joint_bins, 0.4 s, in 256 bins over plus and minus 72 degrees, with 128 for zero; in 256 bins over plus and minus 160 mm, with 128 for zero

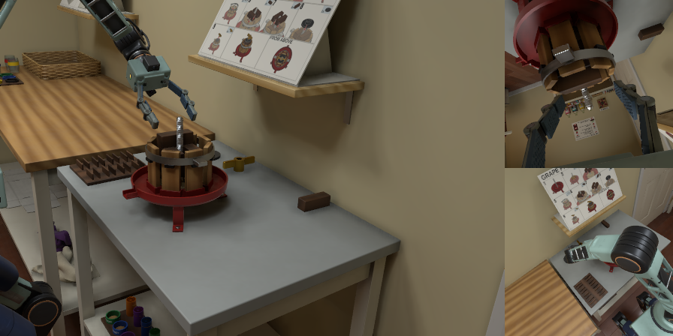R joints -28 32 -5 105 -53 77 -37, 489 -40 215, 7 -85 -53, 100 3 8, 90. Torso joints 294. Base. Camera 19 -1106 550, 51 77 -37, 84 -54 5

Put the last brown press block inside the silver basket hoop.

136 115 123 126 130 106 149 151 128 128 128 128
